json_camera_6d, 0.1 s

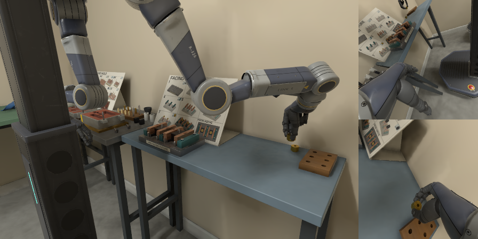R 386 53 747, 5 95 30, 13 -30 95, 18, tips 16 30 124, 24 62 125, 6 65 125, -10 42 57, -22 42 51. L -463 106 961, 4 95 30, -100 4 1, 96, tips 15 12 123, 21 -106 124, 4 -106 125, -13 -107 122, -28 -104 102. Base. Camera 1203, -4 -95 -30
{"right": {"position": [0.386, 0.053, 0.747], "rotation": [-0.990, 0.007, 0.140, 0.132, -0.299, 0.945], "gripper": 0.018, "thumb": [0.016, 0.030, 0.124], "index": [0.024, 0.062, 0.125], "middle": [0.006, 0.065, 0.125], "ring": [-0.010, 0.042, 0.057], "little": [-0.022, 0.042, 0.051]}, "left": {"position": [-0.463, 0.106, 0.961], "rotation": [0.006, 0.298, -0.955, -0.999, 0.042, 0.006], "gripper": 0.096, "thumb": [0.015, 0.012, 0.123], "index": [0.021, -0.106, 0.124], "middle": [0.004, -0.106, 0.125], "ring": [-0.013, -0.107, 0.122], "little": [-0.028, -0.104, 0.102]}, "base": [0.000, 0.000, 0.000]}

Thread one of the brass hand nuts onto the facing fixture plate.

{"right": {"position": [0.349, 0.028, 0.758], "rotation": [-0.999, 0.044, -0.013, -0.025, -0.294, 0.955], "gripper": 0.003, "thumb": [0.017, 0.049, 0.118], "index": [0.023, 0.053, 0.122], "middle": [0.006, 0.055, 0.121], "ring": [-0.011, 0.042, 0.057], "little": [-0.021, 0.042, 0.051]}, "left": {"position": [-0.463, 0.106, 0.961], "rotation": [0.006, 0.297, -0.955, -0.999, 0.042, 0.007], "gripper": 0.096, "thumb": [0.015, 0.012, 0.123], "index": [0.021, -0.106, 0.124], "middle": [0.004, -0.106, 0.125], "ring": [-0.013, -0.107, 0.122], "little": [-0.028, -0.104, 0.102]}, "base": [0.000, 0.000, 0.000]}
